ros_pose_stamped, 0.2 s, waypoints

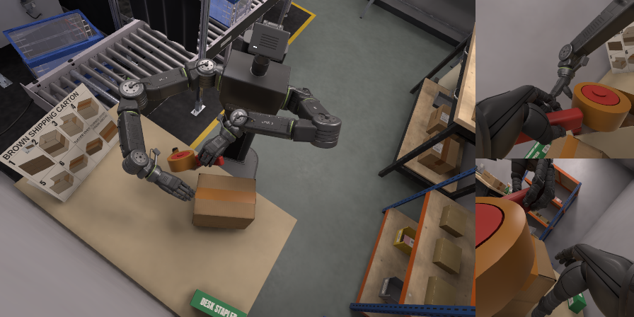R 553 -162 1021, -1 43 -90, 23 88 41, 81, tips 13 -11 103, 18 90 104, 3 90 105, -11 90 102, -23 86 86. L 444 -110 1096, 35 -20 -91, -78 47 -40, 16, tips 10 -21 105, 22 -49 105, 2 -50 105, -10 -50 100, -24 -51 92. Base. Camera 899 -40 1972, -50 5 -87, -21 96 18
right_pose: {position: {x: 0.5530, y: -0.1615, z: 1.0206}, orientation: {x: -0.114, y: -0.969, z: -0.217, w: 0.032}}
right_gripper: {position: 0.0806}
right_thumb: {thumb_x: 0.0129, thumb_y: -0.0108, thumb_z: 0.1027}
right_index: {index_x: 0.0182, index_y: 0.0898, index_z: 0.1040}
right_middle: {middle_x: 0.0035, middle_y: 0.0897, middle_z: 0.1049}
right_ring: {ring_x: -0.0108, ring_y: 0.0905, ring_z: 0.1017}
right_little: {little_x: -0.0228, little_y: 0.0860, little_z: 0.0865}
left_pose: {position: {x: 0.4436, y: -0.1105, z: 1.0958}, orientation: {x: -0.482, y: 0.852, z: -0.178, w: 0.105}}
left_gripper: {position: 0.0159}
left_thumb: {thumb_x: 0.0103, thumb_y: -0.0210, thumb_z: 0.1046}
left_index: {index_x: 0.0223, index_y: -0.0491, index_z: 0.1045}
left_middle: {middle_x: 0.0023, middle_y: -0.0500, middle_z: 0.1051}
left_ring: {ring_x: -0.0101, ring_y: -0.0500, ring_z: 0.0996}
left_little: {little_x: -0.0238, little_y: -0.0506, little_z: 0.0916}
base: {forward: 0.0000, left: 0.0000, turn_left: 0.000}

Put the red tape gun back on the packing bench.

right_pose: {position: {x: 0.5511, y: -0.1637, z: 1.0197}, orientation: {x: -0.115, y: -0.968, z: -0.222, w: 0.038}}
right_gripper: {position: 0.0801}
right_thumb: {thumb_x: 0.0127, thumb_y: -0.0106, thumb_z: 0.1028}
right_index: {index_x: 0.0185, index_y: 0.0892, index_z: 0.1042}
right_little: {little_x: -0.0228, little_y: 0.0856, little_z: 0.0865}
left_pose: {position: {x: 0.4395, y: -0.1756, z: 1.0461}, orientation: {x: -0.516, y: 0.830, z: -0.200, w: 0.070}}
left_gripper: {position: 0.0008}
left_thumb: {thumb_x: 0.0108, thumb_y: -0.0649, thumb_z: 0.0805}
left_index: {index_x: 0.0173, index_y: -0.0381, index_z: 0.1005}
left_middle: {middle_x: 0.0035, middle_y: -0.0406, middle_z: 0.1006}
left_ring: {ring_x: -0.0096, ring_y: -0.0430, ring_z: 0.0966}
left_little: {little_x: -0.0232, little_y: -0.0472, little_z: 0.0906}
base: {forward: 0.0000, left: 0.0001, turn_left: 0.000}
